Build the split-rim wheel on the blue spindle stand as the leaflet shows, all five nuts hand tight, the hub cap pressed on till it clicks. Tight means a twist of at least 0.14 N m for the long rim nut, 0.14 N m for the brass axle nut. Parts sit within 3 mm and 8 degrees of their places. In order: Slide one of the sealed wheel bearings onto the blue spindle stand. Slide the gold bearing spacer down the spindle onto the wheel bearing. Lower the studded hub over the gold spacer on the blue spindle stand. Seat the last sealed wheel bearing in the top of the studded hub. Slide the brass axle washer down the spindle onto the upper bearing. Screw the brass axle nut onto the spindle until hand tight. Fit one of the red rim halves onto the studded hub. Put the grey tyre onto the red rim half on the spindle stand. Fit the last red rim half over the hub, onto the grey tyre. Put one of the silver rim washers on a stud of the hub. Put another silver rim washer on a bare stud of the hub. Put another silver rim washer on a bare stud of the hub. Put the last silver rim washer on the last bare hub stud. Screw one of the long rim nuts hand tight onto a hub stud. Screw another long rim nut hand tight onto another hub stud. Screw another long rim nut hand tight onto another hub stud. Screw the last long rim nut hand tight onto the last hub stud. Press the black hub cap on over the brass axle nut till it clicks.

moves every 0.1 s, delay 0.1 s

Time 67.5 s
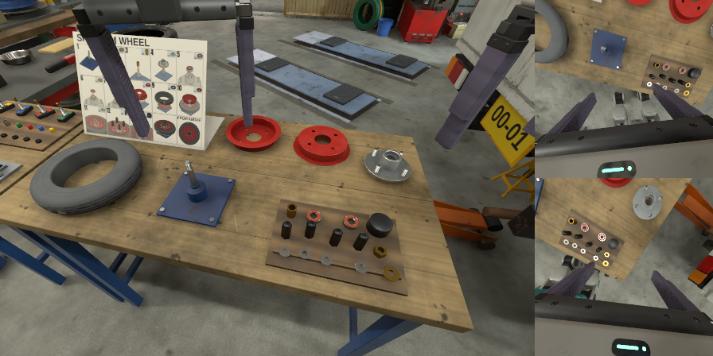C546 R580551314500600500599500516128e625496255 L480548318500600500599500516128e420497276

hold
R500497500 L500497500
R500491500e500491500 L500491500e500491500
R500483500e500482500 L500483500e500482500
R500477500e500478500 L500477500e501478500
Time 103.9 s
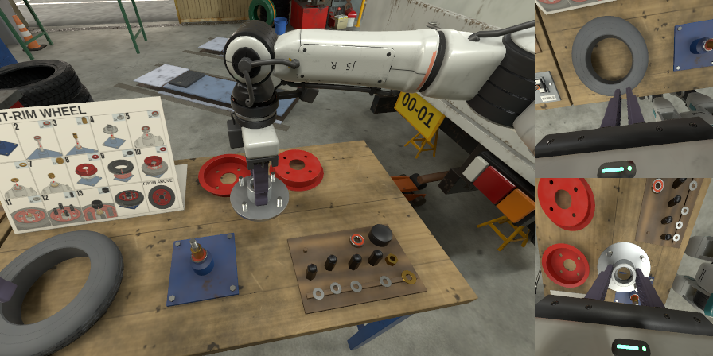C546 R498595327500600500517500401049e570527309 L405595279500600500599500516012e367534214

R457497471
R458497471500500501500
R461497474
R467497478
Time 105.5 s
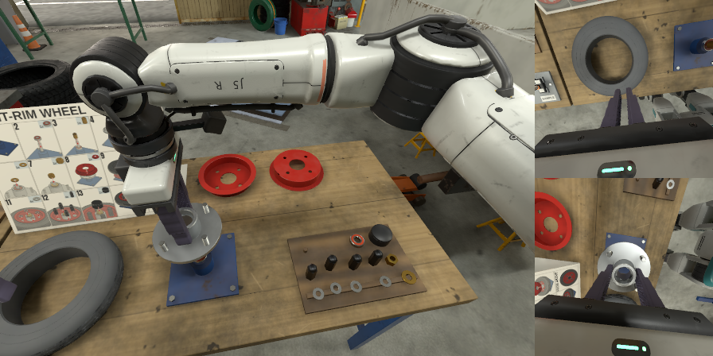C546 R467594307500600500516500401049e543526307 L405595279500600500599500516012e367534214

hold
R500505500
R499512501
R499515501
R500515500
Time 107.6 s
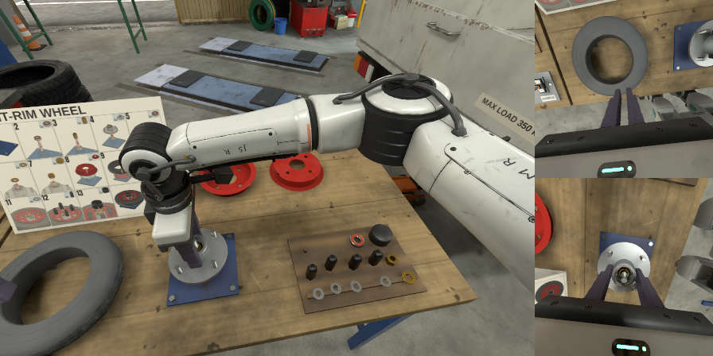C546 R467618307500600500516500401049e541539307 L405595279500600500599500516012e367534214

hold
hold
R500499500
hold
hold
hold
R500500500500500500510
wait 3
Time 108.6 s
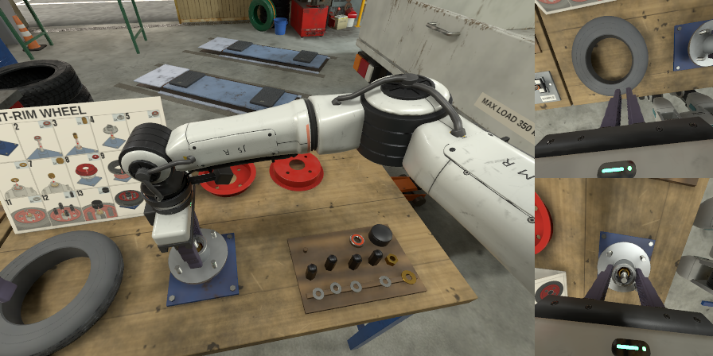C546 R467618307500600500516500401057e541539307 L405595279500600500599500516012e367534214

hold
hold
R500497500
R500488500
R501478500500500500489
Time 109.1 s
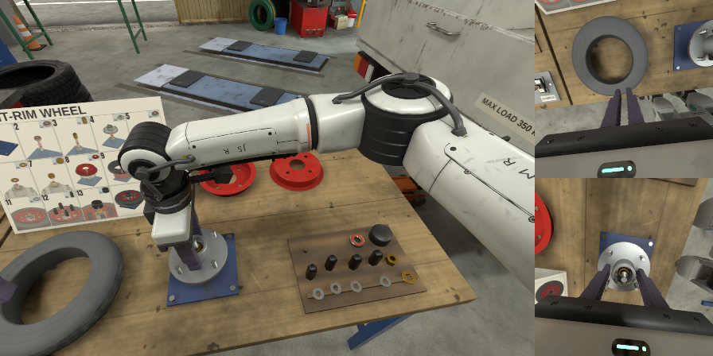C546 R467617307500600500516500401059e541539307 L405595279500600500599500516012e367534214

R504469500
R515468502500501500500
R534476505500503500500
R550487508499505500500
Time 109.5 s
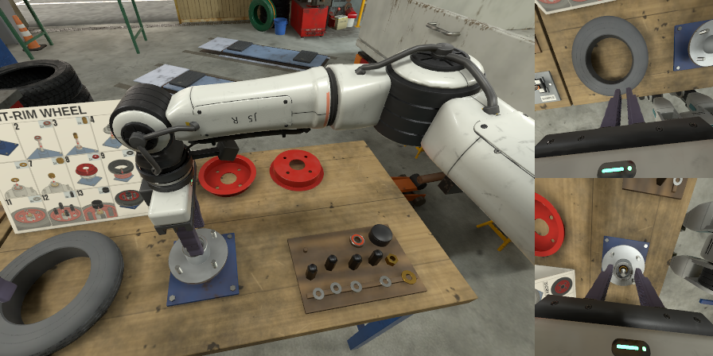C546 R472604308499600501515501401048e545532308 L405595279500600500599500516012e367534214

R556496510499505499500
R558502510499505499500
R558508509499504499500
R558513509499504499500
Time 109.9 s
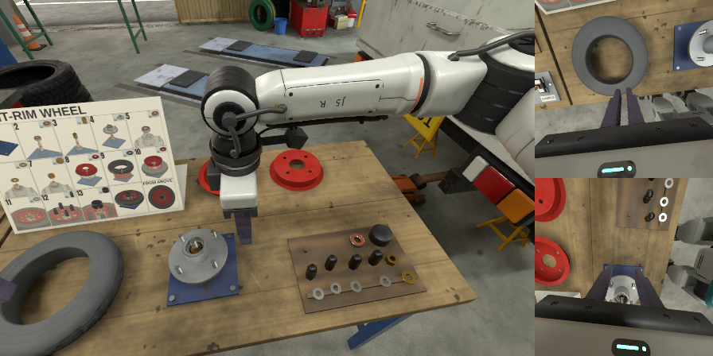C546 R497603312499600500507500400048e569530310 L405595279501600500599499516012e367534214

R558515509500505499500
R557516509500505499500
R557517509499505499500
R557517509499505499500e546506477
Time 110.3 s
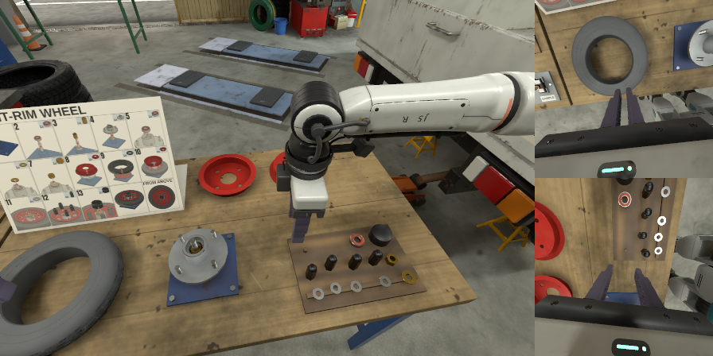C546 R522609315499600500501500400048e593534305 L405595279501600500599499516012e367534214

R556516509500504499500e543502474
R554515509500504499500
R549514508500504500500
R542512507500504500500
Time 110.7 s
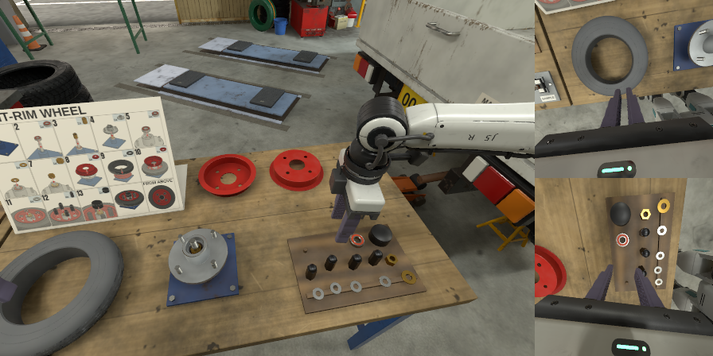C546 R546617319500600500494500400048e613536293 L405595279500600500599500516012e367534214

R534509506500503499500
R524507504500502499500
R511503502
R503501501
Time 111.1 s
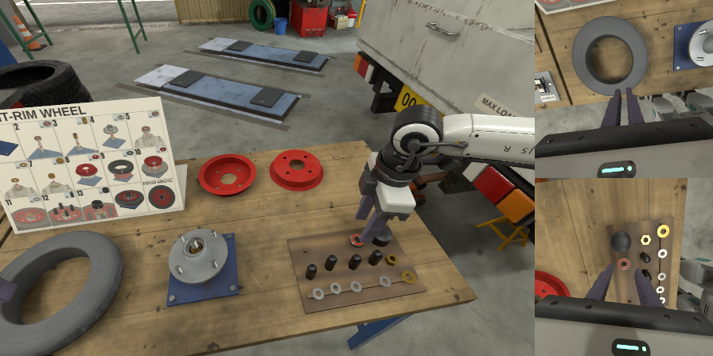C546 R560620321500600500490500401048e622538284 L405595279500600500599500516012e367534214

hold
hold
R499509499
R498519499
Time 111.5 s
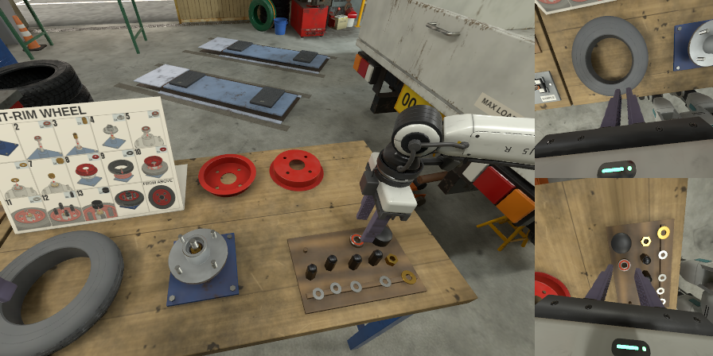C546 R560621321500600500490500401048e623538283 L405595279500600500599500516012e367534214

R499523500
R500523500
R499518500
R500512500
